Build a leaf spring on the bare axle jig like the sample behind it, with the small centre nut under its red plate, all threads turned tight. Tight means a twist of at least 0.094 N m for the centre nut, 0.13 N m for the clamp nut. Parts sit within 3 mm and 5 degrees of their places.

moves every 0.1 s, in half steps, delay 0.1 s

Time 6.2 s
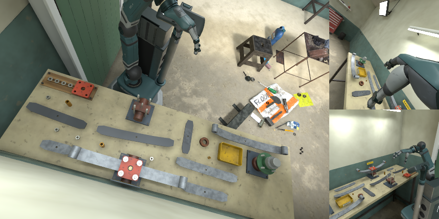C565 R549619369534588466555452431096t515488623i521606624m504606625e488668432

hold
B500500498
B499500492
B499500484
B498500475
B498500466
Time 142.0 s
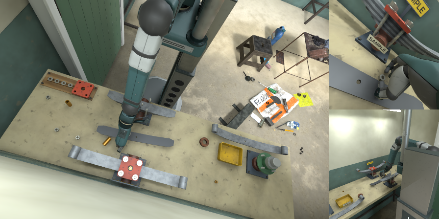C565 R495716289500600500465500406017t517525606i517569608m506544573e513583352

R516470504498496502500t498489503i498512504
R544464511498490502500t497484511i498517512
R568464513498484504500t498485511
R580470517498482504500t498492507
R572480515498484504500
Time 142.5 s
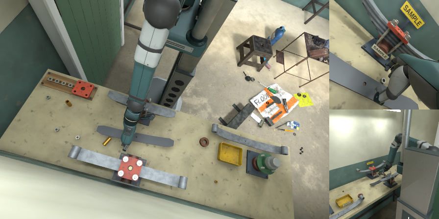C565 R502708291498600499471498404039t515510616i515585618m506544574e518575352

R554488509498488502500
R532492503t501500500
R514496502500498500500
hold
hold
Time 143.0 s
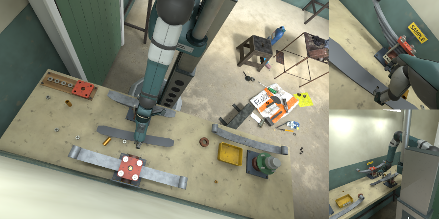C565 R514705293497600497480496402042t515508618i515586620m506544574e524570351

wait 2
R500512502502502498500
R500526502504504496500
R500532504504504496500
R500530502504504496500
R500528502
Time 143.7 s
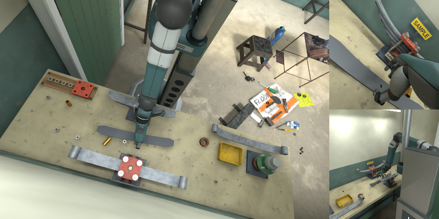C565 R514709293499600499478499402042t515508618i515586620m506544574e524574351

R500522498
R500512492
R498502484
R498502482
R498502484
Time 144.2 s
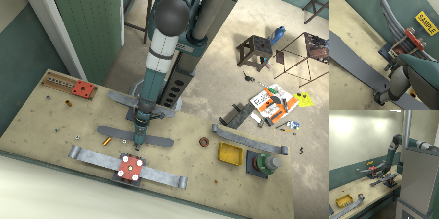C565 R514714292500600500477500403043t515507618i515586620m506544574e523578350

R498502488
R500500494
R500492498
R498482502i500496493
R488474512
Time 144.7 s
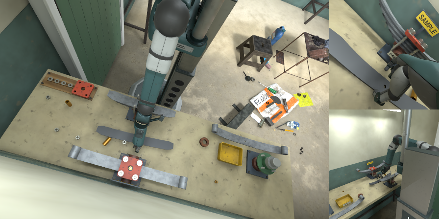C565 R514713290500600500477500403043t515507618i515586620m506544574e524578349

R478472518500502502500i500496492
R474478518500502502500t500502499i500500501
R478484514500502502500t501506498i501497501m500500499
R486492510t501505492i501498496m500500501
Rt500504492m500500501
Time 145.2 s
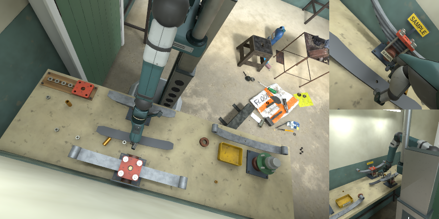C565 R509708293499600500476500403037t515510617i515581614m506544574e521572352

Rt500502493
Rt500501500i500498499m500500499
R500500500t501501498i499500500m499500500
Rm499500500
Rt500500498i500501500
Rm501500500
R500502500m501500500
R502512500500498502500
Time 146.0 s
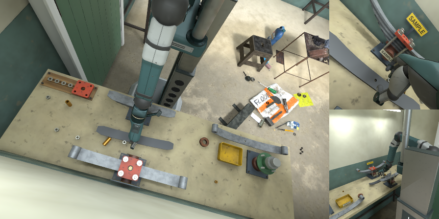C565 R508707294498600500476500403031t516515608i516579608m506544574e521572352

R502526502502494504500
R504534502502494504500
R504536502502494504500
R502532502
R500526500t501504499i501495500
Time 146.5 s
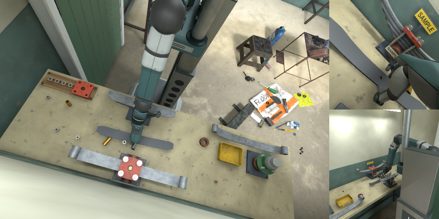C565 R509714294495600502480501402031t516515608i516579608m506544574e521577350

R500522502t501505499
R500518500
R502516504t499498500i500495500
hold
Rt500504500i500497500
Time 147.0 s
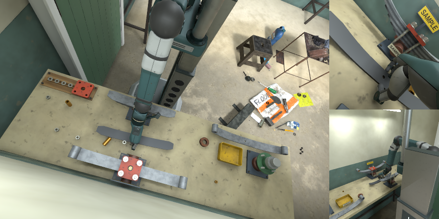C565 R509717294495600501480500402027t516517607i517573607m506544574e521581350

Rt501513497i501491497m500500497
Rt502521494i503484493
Rt502522493i503481492m500500497
Rm500500497
R500508500m500500497
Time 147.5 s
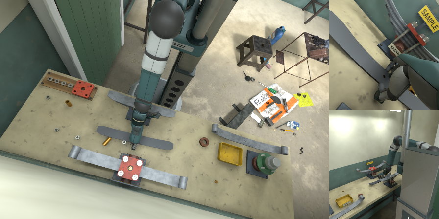C565 R509717294495600501480500402025t516519606i516574606m506544571e521581350

R500502500m500500497
R500494500
R500486500m500500497
R498480496
R498476488498500500500i504479491m500500497
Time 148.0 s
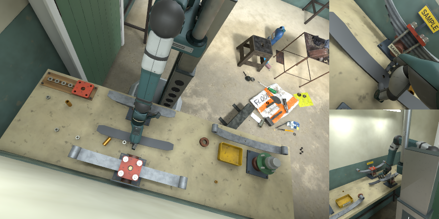C565 R509716294496600502480501402024t517520608i516574608m507544566e521580350

R496482480
R496492474498500500500t501517495i503484494
R496502482t500506498i500494498m500500501
R498506492t500499500i499501500
Rt500497499i499504499
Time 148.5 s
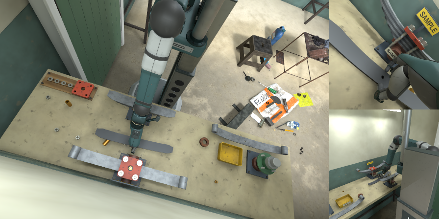C565 R508715289495600501480500402025t516519608i517573608m507544565e521580350

R500504502t500495500i499506501
R502506502
R504508500i500502500m500500504
R504508500t499500500m500500506
R504508500500498500500m500500506
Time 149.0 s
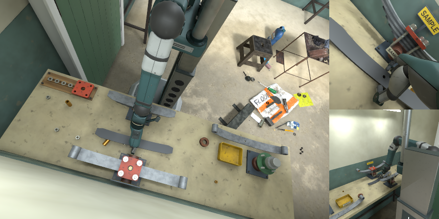C565 R509716289496600501480500402032t516514608i516579608m507544568e521581350

Rt500501499m500500505
hold
hold
R502502500t500505499i500495500
R504502500
Rt501505499i501495500
